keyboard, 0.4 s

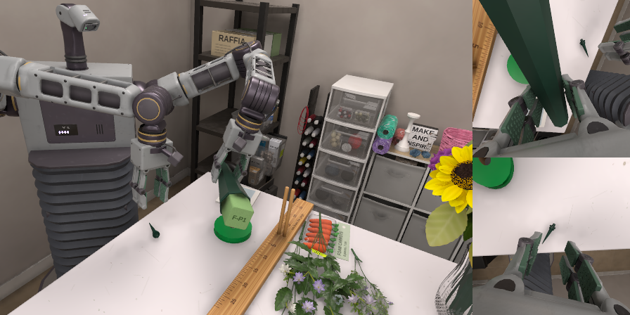R -173 464 665, -5 100 -5, -73 -7 -68, 45. L 10 433 736, -28 96 -1, -95 -28 -14, 46. Camera 581, 4 46 89, 100 -9 0

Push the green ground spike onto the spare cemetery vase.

R> a3 f5 w8 i3 e12 l2 L> x10
